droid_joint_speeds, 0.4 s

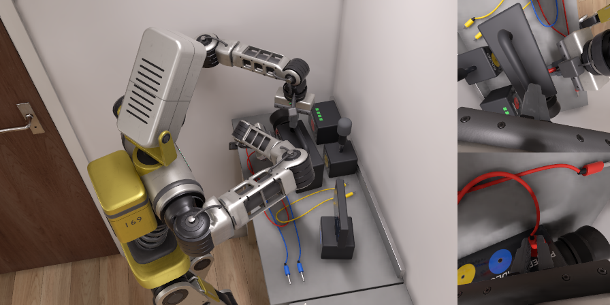R joints 91 -5 -113 93 -127 69 -54, 445 112 911, 55 12 -82, 17 95 25, 12. L joints 100 21 -94 79 -80 92 -80, 494 75 1046, -1 0 -100, -66 75 1, 0. Torso joints 441. Base. Camera -77 -821 2186, 23 60 -77, 89 -44 -8

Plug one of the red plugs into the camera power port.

[-0.02, -0.01, 0.02, 0.09, 0.06, 0.00, -0.01, 1.00, 0.01, -0.01, 0.00, -0.02, -0.01, 0.00, -0.01, 1.00, 0.000, 0.000, 0.000, 0.000]
